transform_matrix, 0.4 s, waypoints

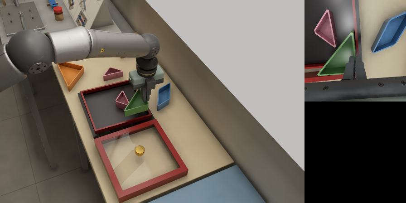R 708 32 85, 1 0 -100, 100 -4 1, 2. Camera 360 -664 853, 33 62 -71, 90 -43 5
matrix: 0.044 0.999 0.007 0.708 0.999 -0.044 0.003 0.032 0.004 0.006 -1.000 0.085; gripper: 0.002

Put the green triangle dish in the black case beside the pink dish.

matrix: 0.044 0.999 -0.002 0.708 0.999 -0.044 0.002 0.032 0.002 -0.002 -1.000 0.070; gripper: 0.000
